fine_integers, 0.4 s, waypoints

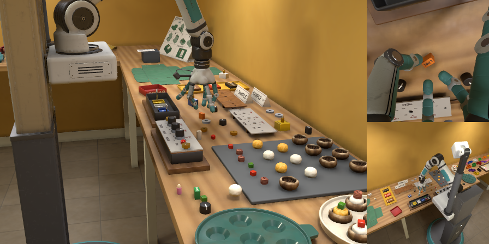R 514 137 58, 0 -1 -100, 94 35 0, 38, tips 0 -27 147, 110 -36 131, 16 22 147, -16 22 147, -110 -36 131. Base. Camera 33 -1367 528, 25 91 -32, 96 -26 -1
51368,13686,5832,17902,25752,-42,3824,0,-2722,14674,11046,-3555,13149,1581,2198,14676,-1585,2195,14676,-11045,-3555,13149,0,0,0

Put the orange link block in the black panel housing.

51558,13657,4203,17920,25777,65,3300,0,-2578,14674,11246,-3655,12949,1474,2078,14682,-1478,2076,14682,-11245,-3655,12949,0,0,0
